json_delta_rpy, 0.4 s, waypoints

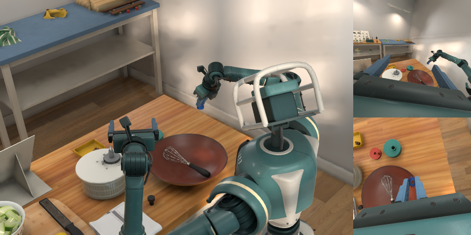R 526 -383 255, 42 -12 -90, -25 -97 1, 17. L 378 252 568, 62 -78 -7, -78 -62 -5, 110. Base. Camera -387 1146 1345, 47 -69 -55, -84 -54 -5

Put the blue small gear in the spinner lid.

{"right": {"position": {"x": -0.3, "y": 1.4, "z": 0.8}, "rotation": {"roll": -0.1, "pitch": -0.1, "yaw": 0.0}, "grip": 0.00}, "left": {"position": {"x": -0.4, "y": 1.4, "z": -0.2}, "rotation": {"roll": -0.1, "pitch": 0.0, "yaw": 0.0}}, "base": {"forward": 37.8, "left": 31.4, "turn_left": 13.5}}
